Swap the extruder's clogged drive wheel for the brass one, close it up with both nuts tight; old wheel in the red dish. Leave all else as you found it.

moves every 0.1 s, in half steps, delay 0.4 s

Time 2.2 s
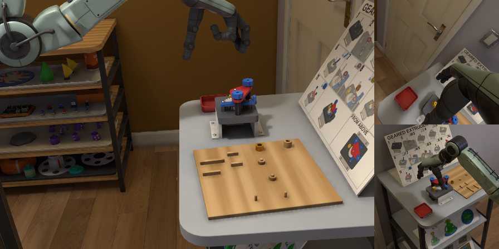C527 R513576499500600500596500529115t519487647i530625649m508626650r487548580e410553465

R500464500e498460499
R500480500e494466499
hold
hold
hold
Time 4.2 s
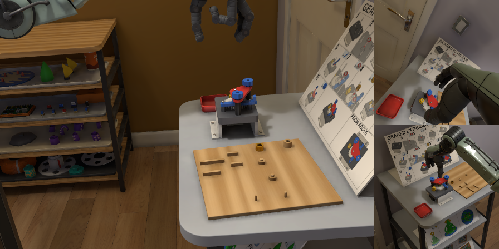C527 R516565490500600500599500485068t520511649i530597650m508600650r487548580e409538465

R508508479500530500500t500503500m500495500
R508508479499530502500t500503500
R508508479497530501500m500499500
R508508479498530499500t501510498i500495499m500496499r500500498
R508508479500530500500t500502500i500499500m500499500r499500500
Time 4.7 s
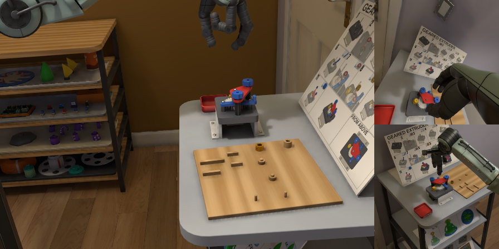C527 R519567484500600501590500456040t520526649i530585650m508586650r487548580e412538466

R510508480500532500500t500506499i500497499m500496499r500500499
R510508480500532500500t499497501i500502501m500501501r500500501
R508508479499530502500i500502500m500501500
R508508479499530502500
R508508479498530499500
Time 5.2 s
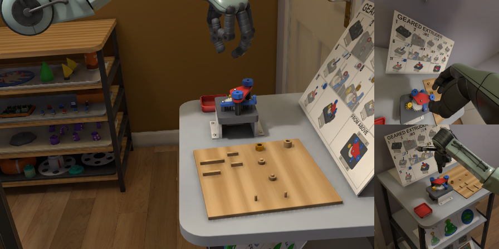C527 R521569479500600500573500432030t520532648i530581650m508582650r486548579e418538468

R508508479498530499500
R508510479499530502500
R509510482500532500500
R507512486500532500500
R503514488500530500500
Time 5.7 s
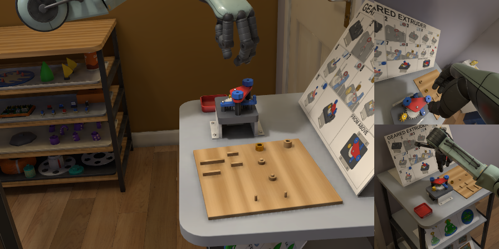C527 R523572473500600500549500413034t519530649i530583650m508582650r487548580e425537470

R503518490499530502500
R503520495499530502500
R502516496500526500500
R501512498500518500500
R500508500500510500500
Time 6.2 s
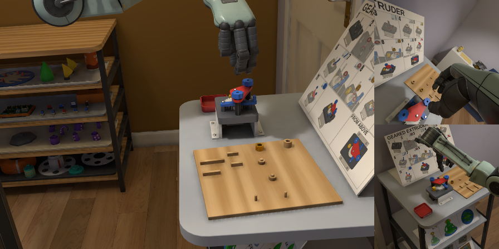C527 R525575469500600500521500402034t519530649i530583650m508582650r487548580e433535472

R499502502500504500500
hold
R500500500
hold
hold
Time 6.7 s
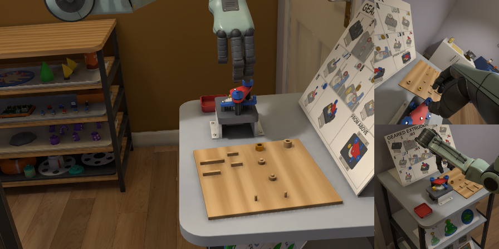C527 R525579468500600500503500400034t519530649i530583650m508582650r487548580e438534473

R497514501500504500500
R496528500500508500500
R494536499500510500500
R496540500500510500500
R497536501500508500500
R498526499500508500500
R498514499
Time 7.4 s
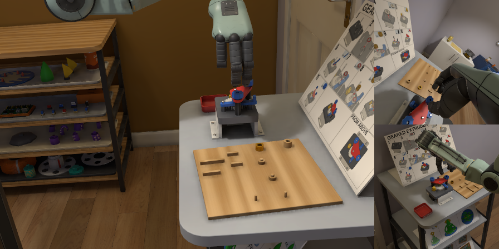C527 R525582468500600500500500400034t519530649i530583650m508582650r487548580e439534474

hold
hold
Rt500503500i500499500m500499500
Rt500506500i500496500m500496500
hold
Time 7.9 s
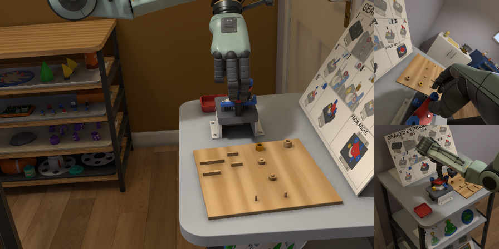C527 R524590468500600500492500400034t519530649i530583650m508582650r487548580e440533474

Rt500505500i500496500m500496500
Rt500504500i500496500m500496500
Rt500499500i500496500m500496500
Ri500496500m500496500
Ri500496500m500496500
Ri500496500m501500500
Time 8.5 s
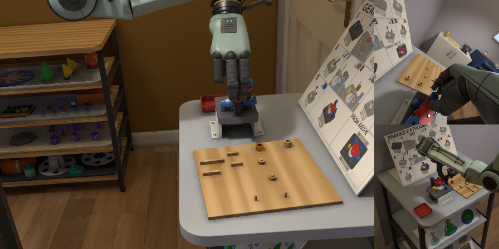C527 R524590468500600500492500400024t519535649i530579650m508578650r487548580e440533474

Rt500501500i501500500m501500500
Rt501511497i500497498m500496498r500500499
Rt502520494i499493497m499491496r500500496
Ri498492498
R500500500t501517495r500500496
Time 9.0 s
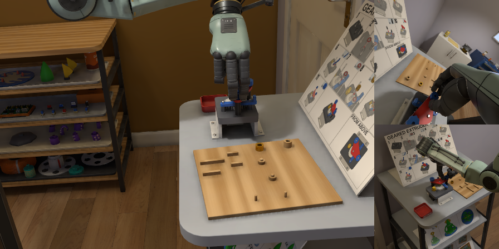C527 R524590468500600500492500400021t519534649i530573650m508574650r487548580e440533474

Ri499492498m500491497r500500497
Rr500500497
R500500500r500500497
R500500500500494500500t502520494i498491497m499490496r500501497
R500500500500462500500t502526491i498488496m499487495r500501497
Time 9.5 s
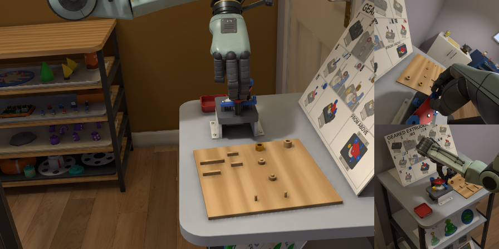C527 R524591468500600500492500400016t520537648i530573650m508573649r487548575e440533474

R500500500500428500500t502528490i498488495m499487494r500501497
R498500499501416498500t503530488i498485494m499485493
R498500499501418498500t503534486i497484494m499483492r500501498
R500500500501422498500t503535486i497483494m499482492r500502499
R501500498501428498500
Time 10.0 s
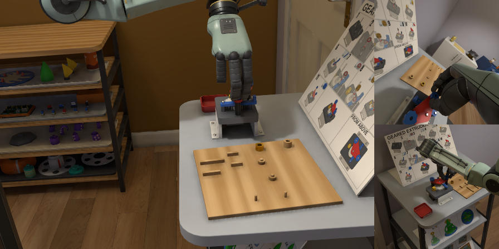C527 R524591468499600500512500401015t520538648i531572649m508573650r487549570e436534473

R501500498501436498500r500501499
R498500499499440497500t503536485i496485494m499483492
R500500500499442497500
R501500498501446498500
R499500497503448499500
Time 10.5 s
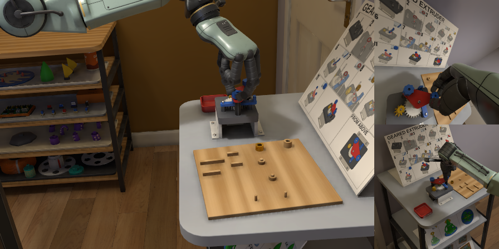C527 R524591468499600500576501435014t520538648i532571649m508572649r487551568e416538466

R499500497500448500500
R501500498500450500500
R501500498501450498500
R501500498501448498500
R502500496500448500500
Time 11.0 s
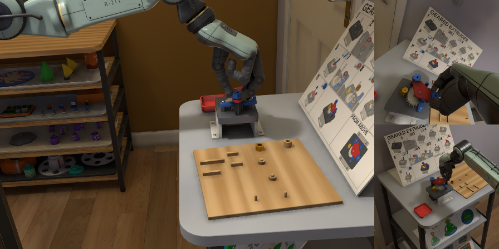C527 R524590468500600500599500483014t520538648i530572649m507572649r487551567e408538464

R502500496500448500500t502535485i497483493
R502500496502446501500
R502500496502440501500
R504500497499436502500
R504500497499434502500
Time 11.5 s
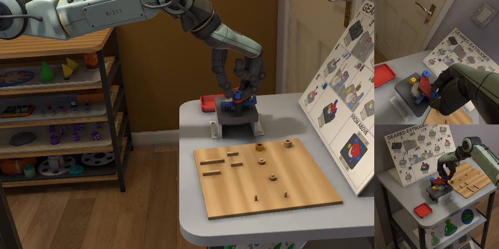C527 R523590468500600500595500532014t520538648i530572649m507572649r487551567e410538464

R504500497500426500500t500535486
R504500497502418501500
R504500497501412503500
R505502498499410502500
R504500500499418502500t500518494i499491497m501491496
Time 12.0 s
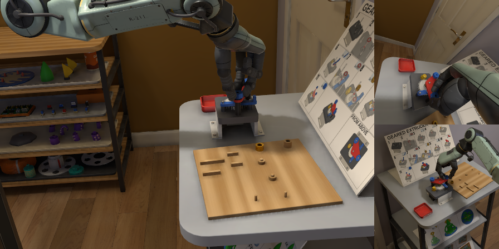C527 R523591468501600500560500580014t520538648i530572649m507572649r487551567e424537461

R504500500499434502500t501500500i500499500m500499500
R504500500501456503500t500499500i500501500m500501500
R503500499
R501500498499516502500t499500500i499500500m500501500
R501500498498558499500i499501500m500501500
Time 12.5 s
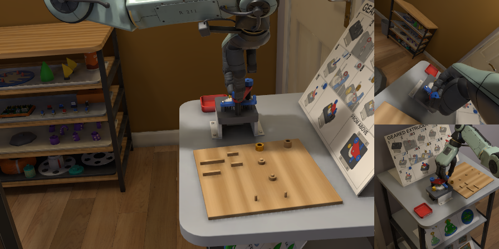C527 R524590468501600500485500599015t520538648i530572649m507573650r487551567e447531456

R498502499500584500500t499496500i499504500m499505500r500500501
R498500499500592500500t499493500i500508500m500510500r500498506
R500500500500590500500t499494500i501509500m501509500
R499500502501584498500t500497500i501505500m502504500r500499506
R499500502499578497500i501500500r500499507
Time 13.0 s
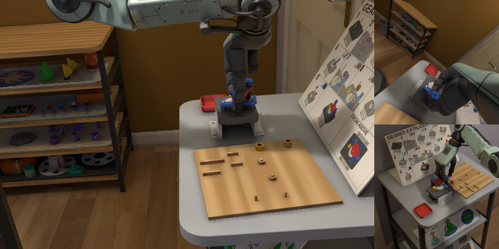C527 R524591468500600500501500600020t520535649i530576650m507575650r487551567e448530456

R499500502499572497500r500499506
R497500501499566497500
R497502501498560499500r500500502
R499500502500558500500
R502500501501556498500
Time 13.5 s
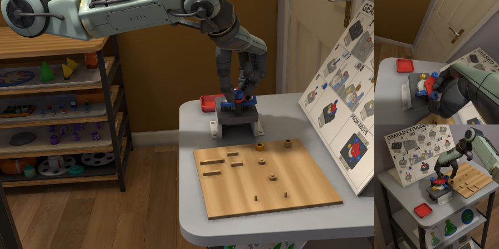C527 R524590467499600500568501573035t519529649i530584650m508583650r487549575e424537461

R500500500499552497500
R499500502498550499500
R499502502498550499500
R502500501498550499500
R499500502500550500500
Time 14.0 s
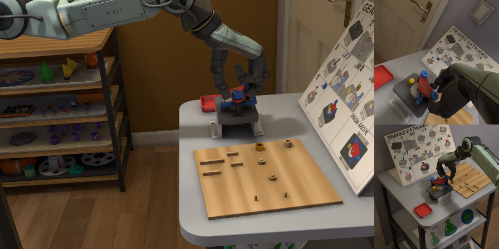C527 R524590468500600501598500518034t520529649i531582650m508583650r487549580e410538464

R499500502500550500500
R500500500499552502500
R502500501499556502500
R502502501500558500500
R501500503500560500500
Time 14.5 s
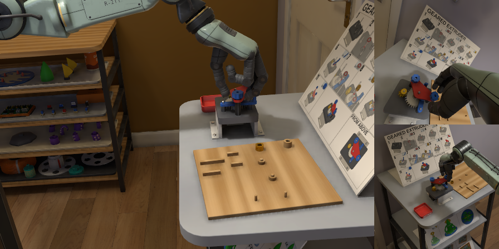C527 R523591468500600500595500470034t520529649i531582650m508583650r487549580e407538464

R499500502499568502500
R502500501499574502500
R502502501501578503500t500503500i500497500m500498500
R502502501501582503500t500505500i500495500m500495500
R502500501500582504500t500505500i500495500
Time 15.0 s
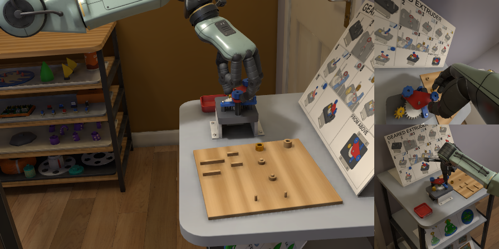C527 R524590468501600500564500423034t520529649i531582650m508583650r487549580e415538466

R500498500500552504500t500505500i500495500m500495500
R500498500501518503500t500504500i500495500m500495500
Rt500504500i500495500m500495500
Rt500499500i500494500m499500500
R498502499499496502500t500501500i500499500m500499500
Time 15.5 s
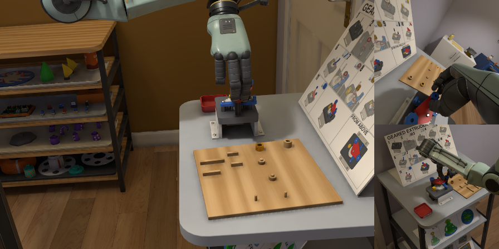C527 R524590468501600500496500400025t520534649i531577650m508578650r487549580e437534473

R500502500499466502500t501514496i499494498m500494498r500500498
R499502502500430500500t502526491i498490495m500488495r500500496
R497500501501416498500t502524492i498490496
R496498498501418498500t502526491i498489496m499488495r500500496
R499498497501422498500t502529489i497486495m499485494r500500497
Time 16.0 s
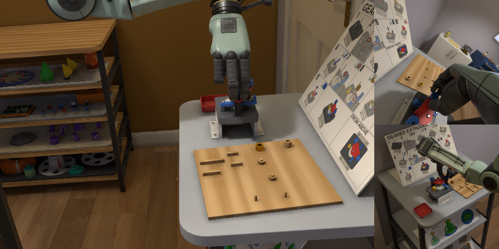C527 R524590468500600500497500400019t520535649i531572650m508575650r487549580e439533474

R499500497501428498500t501533486i497484494m499484493r500500497
R499498497501434498500t501535485i497483493m499484492r500500497
R499498497499438497500r500501497
R499498497499442497500r500501497
R499498497501446498500r500501497
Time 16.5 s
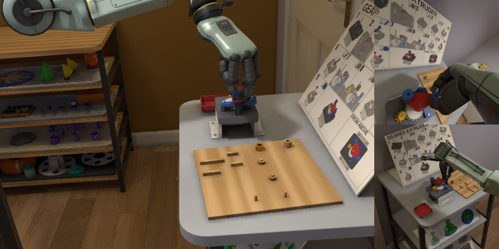C527 R524591468499600500566501425015t522538648i531572649m508573649r487549574e419538467

R500498496501448498500
R500498496501448498500t500534485r500501498
R500498496500448500500
R502498496500448500500
R502498496501450498500r499501499
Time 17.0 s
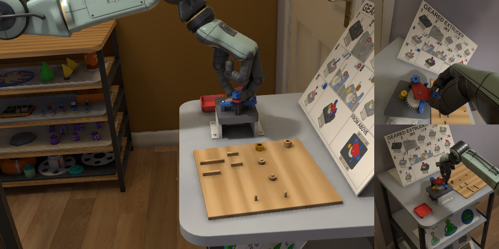C527 R524591468500600500596500472014t522539648i531571649m507573649r487550569e408538464

R502498496501450498500
R502498496500448500500
R504498495502444501500
R504498495502440501500
R504498497500438500500t499534486
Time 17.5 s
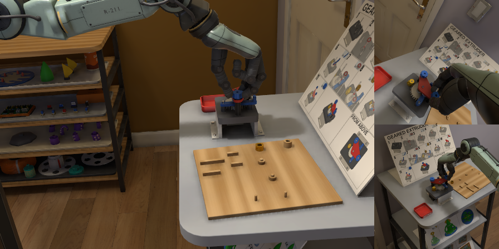C527 R523591468500600500599500516014t522539648i531571649m507573649r487551568e409538465

R504498497500434500500
R504498497500426500500
R505498498502420501500
R505498498502414501500
R505498498500408500500
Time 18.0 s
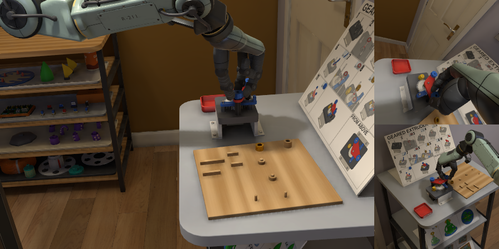C527 R523591468500600499571500570014t522540648i531571649m507573649r486552567e420538462

R504498500499416502500t499519493i498491497m500491496
R506498501501432503500t500502500i500499500m500499500
R504498500502454501500t500499500i500501500m500501500
R504498502500480500500
R502498501499512502500t499500499i500500499
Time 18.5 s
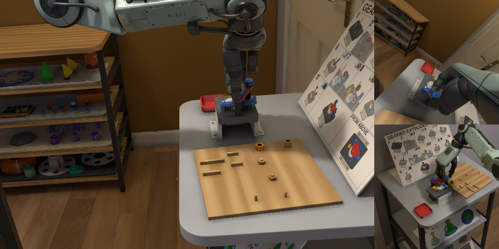C527 R523591467501600500499500600014t521539648i531571649m507573649r486552567e442532457

R502498501500554500500t499500500m500501500
R500500500500582500500t499497500i500504500m500504500
R498500499500592500500t498492500i499509500m500508500r500498505
R498500499501590498500t498492499i499510500m501507500r501499506
R499500502499584497500t499495500i499505501r501499506
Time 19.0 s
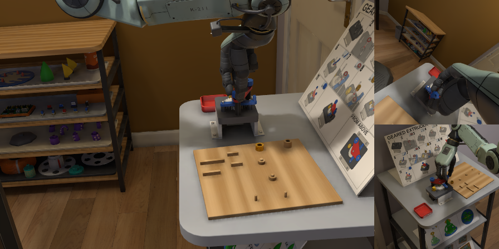C527 R524590468500600500482500598019t522536648i532574649m507575649r486552567e452529456

R499500502499578497500t499499500r500499507
R499500502499572497500r500499506
R500500500501566498500t500501500r500499505
R500500500500560500500
R499502502498558499500
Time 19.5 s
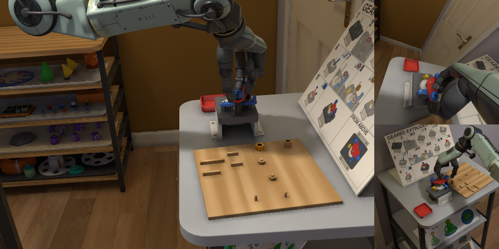C527 R524590468499600500561501579036t520528648i531583650m508583649r487550573e428536460

R499502502498556499500
R499500502498552499500
R499500502498550499500
R500502500498550499500
R500500500498550499500
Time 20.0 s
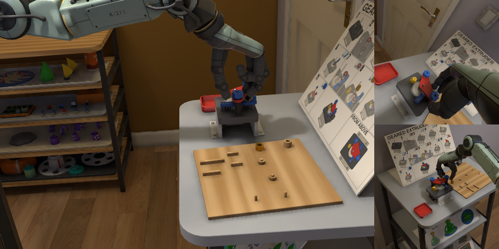C527 R524590468499600501596500529034t519529648i531583650m508583649r487549579e412538464

R502498501498550499500
R502500501500550500500
R499500502500552500500
R499500502500556500500
R502502501500558500500
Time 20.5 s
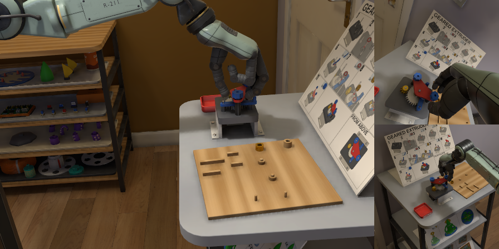C527 R524590468500600500598500480034t519529648i531583650m508583649r487549579e407538464

R502502501499560502500
R499500502499566502500
R501500503499572502500
R502502501501576503500t500501500i500497499m500499500
R502500501501582503500t500504500i500494499m500496500
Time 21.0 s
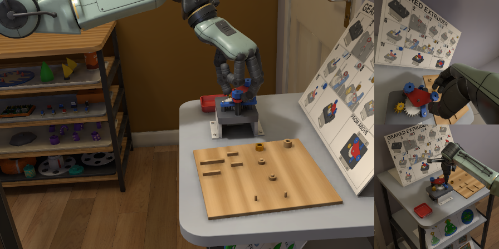C527 R524590468501600500574500433034t519529648i531583650m508583649r487549579e413538465

R502500501501584503500i500494500
R500500500500556504500t500504500m500496500
R500500500500522504500t500503500i500496500m500496500
Rt500503500i500495500m500496500
R498498499t500503500i500495500m500496500
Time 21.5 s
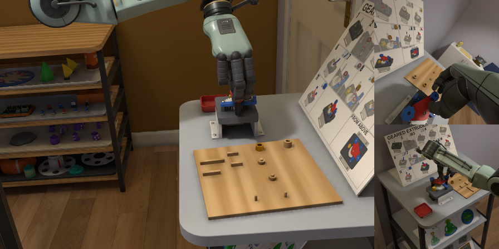C527 R524590468502600500510500400029t520531648i531579650m508581649r487549579e431536471

Rt500504500i500499500m500496500
R500502500500496500500t500499500i500501499m500496500
R499502502500468500500t500503499i499496499m500499499
R499500502500434500500t501517495i498489497m500493497r500500498
R500500500500418500500t503530489i497483495m500487494r500500496
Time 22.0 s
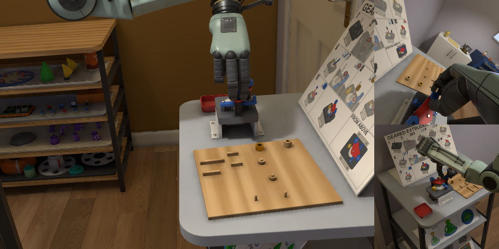C527 R524590468500600500492500400020t520535649i531573651m508575650r487549579e440533474

R498500499501418498500t504536485i497480492m499484492
R498500499501420498500t503535486m499485493r500500497
R500500500501426498500m499485493r500500497
R500498500501434498500r500500497
R498498499499440497500r500501497
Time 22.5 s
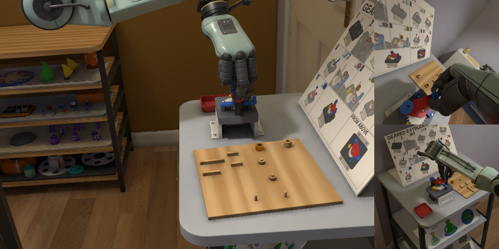C527 R524590468499600500540500409015t520538648i530572650m508573649r487549577e428536470

R500500500499440497500r500501497
R501500498501444498500
R501498498501448498500i496481493r500501497
R501500498501448498500
R501500498500450500500
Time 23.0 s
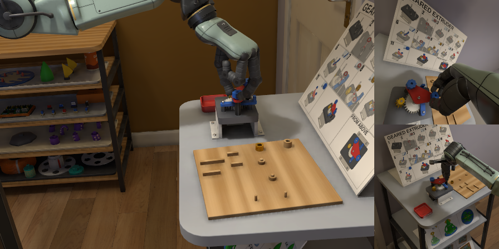C527 R524591468499600499588500452014t520538648i531571650m507572649r487549572e411538465

R501500498500450500500r500501498
R501500498500448500500
R501500498500448500500
R501500498502450501500
R501500498502446501500
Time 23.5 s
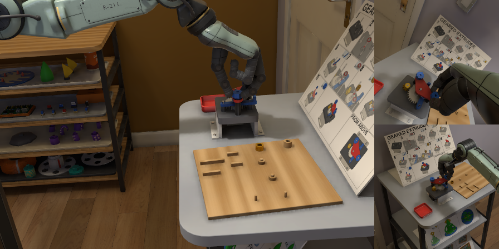C527 R524590468500600499600500501014t520538648i531571650m507572649r487551569e407538465

R501500498500440500500
R501500498500438500500
R503500499501436503500
R503500499501428503500
R503500499500420500500
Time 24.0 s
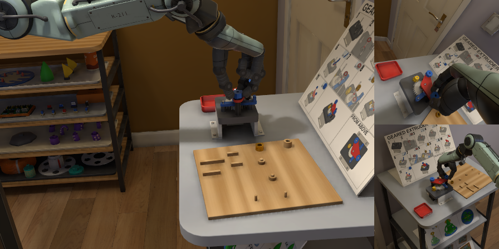C527 R523590468500600500587500550014t520538648i531571650m507572649r487551567e414538464

R503500499500414500500
R503500499499408502500i496480492m500486494
R503500499499414502500t502521493i498488496m500492497
R503500499501430503500t500504499i500498499m500498499
R503500499501452503500t500499500i500501500m500500499
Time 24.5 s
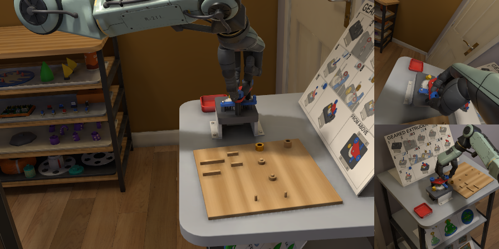C527 R524590468501600500535500594014t520538648i531571650m507572649r487551567e432536459

R502500501499478502500m500501500
R500500500497510501500t499499500i499500500
R500500500499550502500i499500500m500501500
R500500500499580502500t499497500i499503500m500504500
R498500499500590500500t499492500i499510499m500509500r500498505
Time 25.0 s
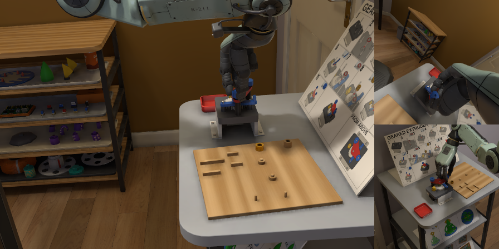C527 R524590468501600501472499596018t521537648i532574650m507573649r487551567e453528456

R498500499501592498500t500492500i499511499m501508501r500497507
R497500501501586498500t500496500i500507499r500497508
R497500501498578499500i500501500r500499507
R499500502498572499500t500501500r500500505
R499500502499566497500t500501500i500498500r500500504
